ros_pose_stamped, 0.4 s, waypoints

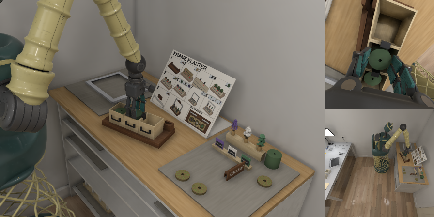R 562 -145 113, 0 0 -100, -94 -35 0, 57. Base. Camera -157 -1192 915, 55 65 -53, 78 -62 4
pose: {position: {x: 0.5624, y: -0.1448, z: 0.1132}, orientation: {x: -0.821, y: 0.571, z: 0.001, w: 0.001}}
gripper: {position: 0.0573}
base: {forward: 0.0000, left: 0.0000, turn_left: 0.000}

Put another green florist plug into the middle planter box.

pose: {position: {x: 0.5628, y: -0.1450, z: 0.1131}, orientation: {x: -0.821, y: 0.571, z: 0.001, w: 0.000}}
gripper: {position: 0.0725}
